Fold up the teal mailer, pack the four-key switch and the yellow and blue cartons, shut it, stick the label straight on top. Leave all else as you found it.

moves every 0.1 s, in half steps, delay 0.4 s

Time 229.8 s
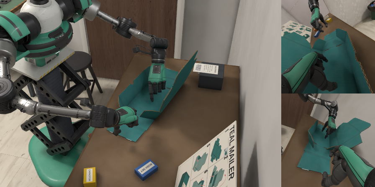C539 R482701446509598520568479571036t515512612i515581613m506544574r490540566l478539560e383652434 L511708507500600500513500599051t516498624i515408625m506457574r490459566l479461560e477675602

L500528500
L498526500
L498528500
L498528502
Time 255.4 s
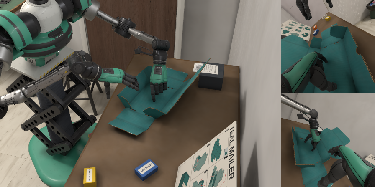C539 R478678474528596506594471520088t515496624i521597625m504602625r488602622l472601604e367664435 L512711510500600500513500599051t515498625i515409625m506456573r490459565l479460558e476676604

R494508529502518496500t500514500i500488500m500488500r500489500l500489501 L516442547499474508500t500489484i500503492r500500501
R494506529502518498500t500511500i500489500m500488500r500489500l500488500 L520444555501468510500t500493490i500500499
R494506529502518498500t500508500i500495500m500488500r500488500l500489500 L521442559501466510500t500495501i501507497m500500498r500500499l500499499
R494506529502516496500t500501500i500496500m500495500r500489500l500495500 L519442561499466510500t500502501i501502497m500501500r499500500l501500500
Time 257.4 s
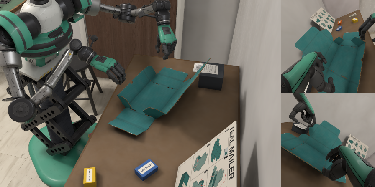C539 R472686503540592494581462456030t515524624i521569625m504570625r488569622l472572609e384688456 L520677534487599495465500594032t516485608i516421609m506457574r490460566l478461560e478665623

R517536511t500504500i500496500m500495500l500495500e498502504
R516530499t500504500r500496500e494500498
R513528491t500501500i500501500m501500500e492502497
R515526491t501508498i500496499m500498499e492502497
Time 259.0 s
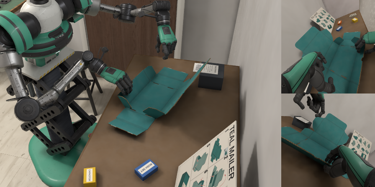C539 R480704506539592493580462454006t516539622i521559624m504561625r488560622l472562609e384692460 L520677534487599495465500594032t516485608i516421609m506457574r490460566l478461560e478665623

Rt500504500i500495500m500495500r500499499
Rt499500500i500496500m500495500
Rt500501500i500496500m500499500r500499499
Rt501515495i499494497m500497498l500498500
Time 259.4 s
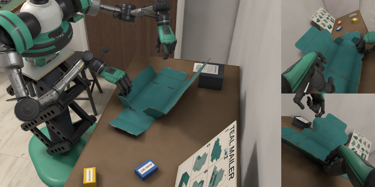C539 R480704506539592493580462454003t515537624i521556625m504555625r488554622l473555610e384692460 L520677534487599495465500594032t516485608i516421609m506457574r490460566l478461560e478665623

Rt503528487i499489494m501494496r500497499
Rt505535482i499485492m501491495r501497499
Rt505532483i499484492r501496498
Rt504531484i498483492m500490495l501497499
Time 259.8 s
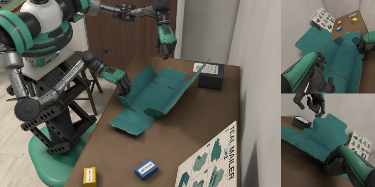C539 R480703506539592493580462454000t515537625i521552626m504553626r488553621l473552609e384692460 L520677534487599495465500594032t516485608i516421609m506457574r490460566l478461560e478665623

hold
Rl500498499
Rr500497499
hold
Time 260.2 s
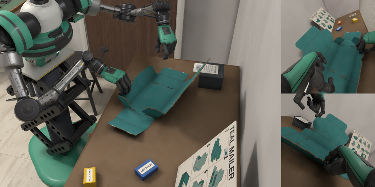C539 R480703506539592493580462454000t516540624i524552625m504553625r488553621l473551609e384692460 L520677534487599495465500594032t516485608i516421609m506457574r490460566l478461560e478665623

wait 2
R489500491500496500500
R481500481500492500500
R476500476502492500500
R476502476502492500500t503532483i495483491l501499500
R478502478500490500500
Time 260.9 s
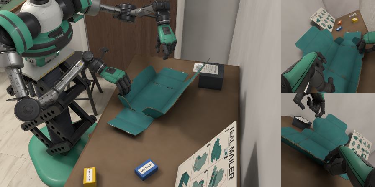C539 R480703506540592493581462455000t516540624i525552625m503553625r488552621l473550609e383691459 L520677534487599495465500594032t516485608i516421609m506457574r490460566l478461560e478665623

R480502477500492500500
R487502485
R496502494502498500500
hold
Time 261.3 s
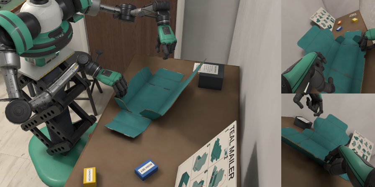C539 R475703501540591496583462460000t516540624i522553625m503553625r488552621l473550609e375688453 L520677534487599495465500594032t516485608i516421609m506457574r490460566l478461560e478665623

R500500500
Rt504531484i500483492m502490495l499500500 B500499501
B501491507
B503476518
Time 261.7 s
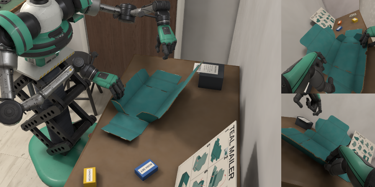C539 R473703499541591497584461463000t515541624i520553625m503553625r488552621l474549609e372686450 L520677534487599495465500594032t516485608i516421609m506457574r490460566l478461560e478665623

B505462530
B507454536
B507453537
B506459532
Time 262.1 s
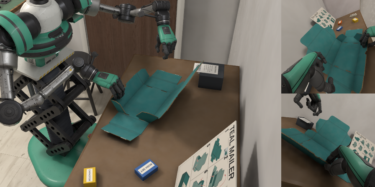C539 R473703498540591498586461465000t515541624i517553625m504553625r488551620l473549609e373686446 L519677535487599494463501593032t516485608i516421609m506457574r490460566l478461560e475665621

B504472522
B502488510
hold
hold
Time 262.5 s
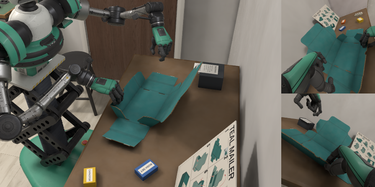C539 R472703488541591503588461474000t515541624i517553624m505552625r488551620l473549609e379686428 L514677529488599494454500589032t516485608i516421609m506457574r490460566l478461560e462665613

hold
hold
hold
Rt503530484i502482492m500491496
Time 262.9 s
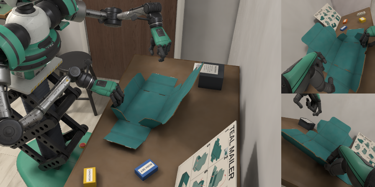C539 R473703488541591503589461476000t515541624i517553625m505552625r488551620l473549609e380686425 L514677530488599493452500588032t516485608i516421609m506457574r490460566l478461560e460665611

hold
hold
hold
R500500500500500500500
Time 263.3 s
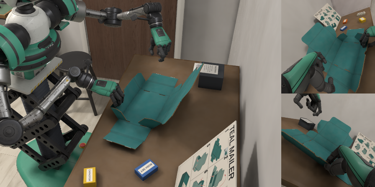C539 R472703487541591503589461475000t516541624i519553625m504552625r488551620l473549609e380686425 L514677529488599494452500588032t516485608i516421609m506457574r490460566l478461560e460665611

R500500500500496500500
R500500500500482500500t500531484i496483492
R500500498500472500500
R500500498500480500500
hold
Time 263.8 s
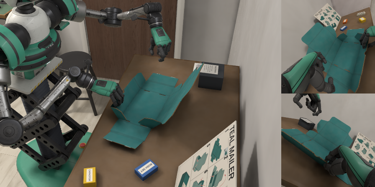C539 R473703487541591503589461475000t517541624i523553625m504552625r488551620l473549609e380686425 L514677529488599494452500588032t516485608i516421609m506457574r490460566l478461560e460665611

hold
Rt499529485m501494496 L498502502500498500500
R500500502502504502500t498515494i496491496m500497498 L484508505494486504500
R498500502502510504500t500499500i500501500m500499500 L471516510491474509500
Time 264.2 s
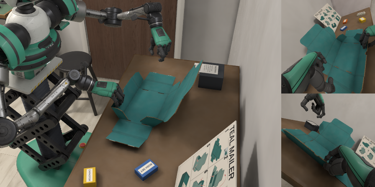C539 R472703487540591508591461488000t519540624i526553625m504551624r488550620l473549609e377682421 L514677529488599494452500588032t516485608i516421609m506457574r490460566l478461560e460665611

R498498504500512506500m500501500r500501500l500501500 L465520515489468511500
R498498504500512506500t500499500i501502500m500501500r500502500l500502500 L465520515487466511500
R500498502500512504500t500499500i501502500m500502500r500503500l500503500 L463520513487466509500
R500498502500512504500t500498500i500504500m500504500r500505500l499505500 L463522513487466509500
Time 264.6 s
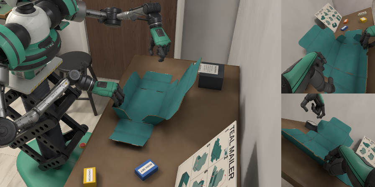C539 R473703487540591508591462485000t519540624i526553625m504552624r488550620l473549609e378684422 L512678530486599490446501584032t516485608i516421609m506457574r490460566l478461560e457666616

R498496502500512504500t498491499i499509500m500512500r500509501l500515500 L463522513487468511500
R496492502500512504500t497497500i498503500m500504500r500505501l501506500 L463522513489468511500
R486474505t497494500i498506500m500507500r500508501l500510500 L463522513489466511500
R479454508i497503500l500506500e516492499 L463520515487466511500
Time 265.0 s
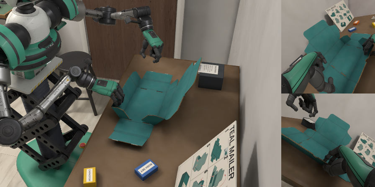C539 R472703488537593505591465477003t519536624i527555625m504554625r488553620l473551609e381686425 L504683532484596477427504568032t516485608i516421609m506457574r490460566l478461560e448667626

R486450503498492502500t499492500i497509500m500509500r500510501l500509500 L463520515487468511500
R500456496496482504500t499487500i498513500m500512500r500513500l500512500 L465520513489470511500
R515464489494472504500t499486500i498514500m500514500r500514500l500515500 L478512506492480507500
R527470484492466505500t500490500i499510500r500511500 L492504501
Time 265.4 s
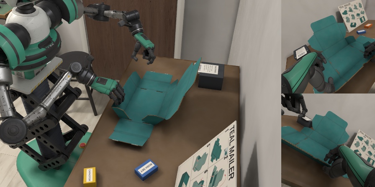C539 R470699488535594503590468471016t516531624i524562625m504562625r488561621l473563609e384687427 L496687534484592464412503547032t516485608i516421609m506457574r490460566l478461560e438665636

R533472483490464507500
R533472483490462507500
R533474483492462505500
R533476483492464507500
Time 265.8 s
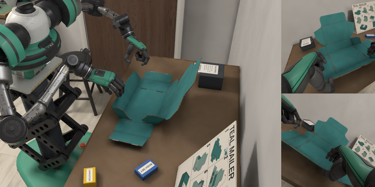C539 R471690488532595505594469486044t515517624i521576625m504576625r488576621l472578609e386680422 L490690536486588455405501531032t516485608i516421609m506457574r490460566l478461560e433661640

R533484489493466509500
R536496493493466511500
R540508499493466513500
R542516503491466515500
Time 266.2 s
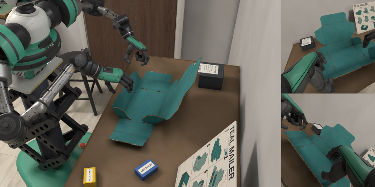C539 R478685484526596506595474515050t515514624i521579625m504579625r488580622l472582609e389673417 L490691536486588455405501531032t516485608i516421609m506457574r490460566l478461560e433661640

R542522505491468515500
R540526505491468515500
R537532505493472515500
R528542504493478513500
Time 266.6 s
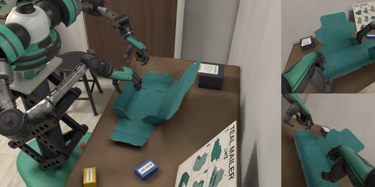C539 R485685483515599506590484540050t515514624i521579625m504579625r488580622l472582609e397669419 L490691536486588455405501531032t516485608i516421609m506457574r490460566l478461560e433661640

R518554503495486508500
R510562501498492502500
R504570502500496500500
R500570500
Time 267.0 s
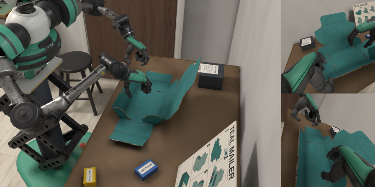C539 R493691484503600502580497559050t515514624i521579625m504579625r488580622l472582609e406667425 L490691536486588455405501531032t516485608i516421609m506457574r490460566l478461560e433661640

R498556500e490514501
R498538500
R500528500
R498526500
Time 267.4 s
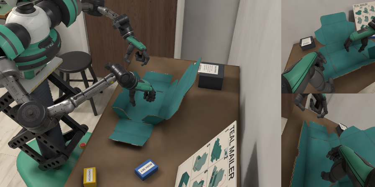C539 R496705484500600500577500564050t515514624i521579625m504579625r488580622l472582609e406672428 L490691536486588455405501531032t516485608i516421609m506457574r490460566l478461560e433661640

R498528498
Ri500502501m500501501
hold
Rt500502501i500503501
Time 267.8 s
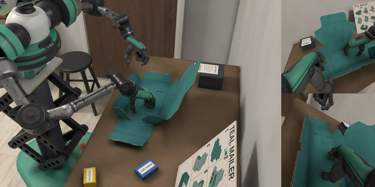C539 R496711485501600501577499564050t515513624i521578625m504579625r488580622l472582609e405673428 L490690536486588455405501531032t516485608i516421609m506457574r490460566l478461560e433661640

Rm500502501
Rt500503501i500504501
R498530498i500504500m500502500 L506500498
Rt500503500i500505500 L508500497
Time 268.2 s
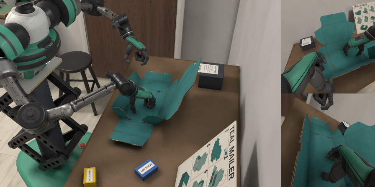C539 R496711485501600501577498564050t515513624i521577625m504578625r488580622l472582609e405673428 L490690536486588455405501531032t516485608i516421609m506457574r490460566l478461560e433661640

Rm501503501
hold
Ri500505501
hold
Rt500503500i500505501 L504526500
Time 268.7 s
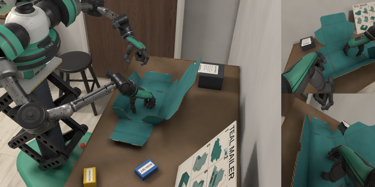C539 R496711485501600500577499564050t515514625i521578625m504579625r488580622l472582609e405673428 L490690536486588455405501531032t516485608i516421609m506457574r490460566l478461560e434662640

L502568502500498502500
Ri500506500m500502501 L508586501
Rt500503500 L520574498
L539546489
L554518478
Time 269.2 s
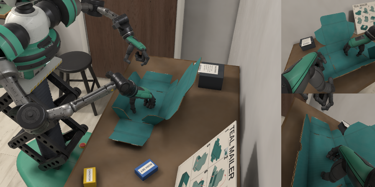C539 R496711484501600501577499564050t515514625i521578626m504579625r488580622l472582609e405673428 L490694536486588455405501531032t516485608i516421609m506457574r490460566l478461560e432664640

Rt500504500m500503501 L560500465
L553498454
L536500441
L517500433
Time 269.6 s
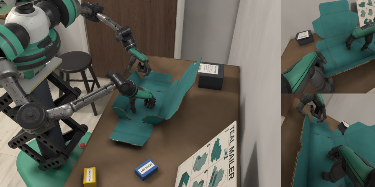C539 R496711485501600500577499564051t515514624i521580625m504579625r488580622l472582609e405673428 L495707535486588455405500530032t516486608i516421609m506457574r490460566l478461560e434672634

L493502432
Rt500505500i500504501m500504501 L469506438500498500500t510498500
L480504469t508500499
L510502505
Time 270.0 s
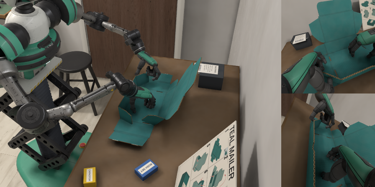C539 R496711485501600500577499564051t515513624i521580625m504579625r488580622l472582609e405673428 L504706526485588455405500531033t508486608i516421609m506456576r490460566l478461560e441680622

Rt500505500i500503500m499503501 L529504536t506500500
Ri500502500 L524504552
L522504556t501500500e489470543
L538502555t497500500
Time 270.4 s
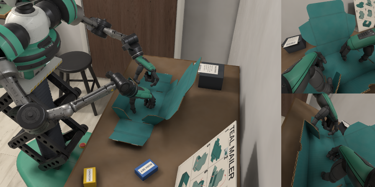C539 R495711484501600501577498564051t515514624i521581626m504580625r488580622l472582609e405673428 L501706517486588456405500531032t516485608i516421609m506457574r490460566l478461560e442683618

Ri501502500 L562504549t496500500
Ri501501500 L583506542
L598508527
L603510508
